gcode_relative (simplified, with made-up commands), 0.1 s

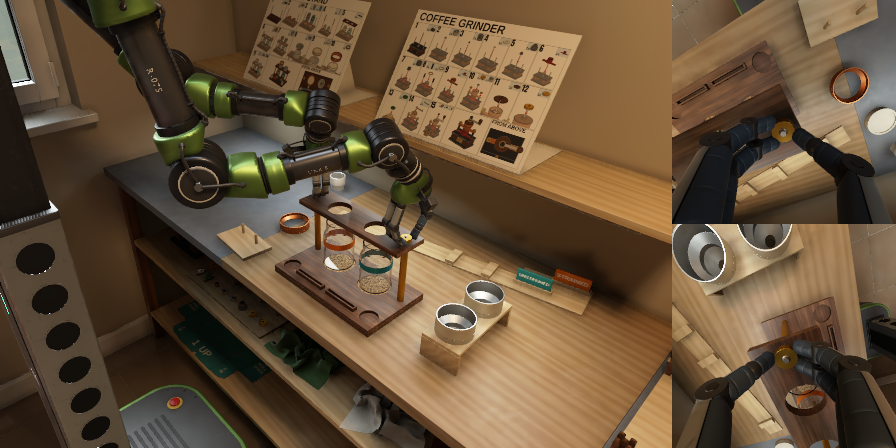R 511 -459 1021, 0 0 -100, -97 26 0, 20, tips 0 -18 145, 12 18 147, -12 19 147. L 512 -169 1021, 0 0 -100, 52 85 0, 14, tips 0 17 144, 12 -17 146, -12 -11 145. Base. Camera -247 -1043 1623, 58 62 -52, 73 -68 0

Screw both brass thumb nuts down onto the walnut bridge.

T1 G91 G1 X0.4 Y0.4 Z-0.1 A0.0 B0.1 C12.0 S21.5
T2 G91 G1 X0.0 Y0.0 Z0.0 A0.0 B0.0 C0.0 S0.0
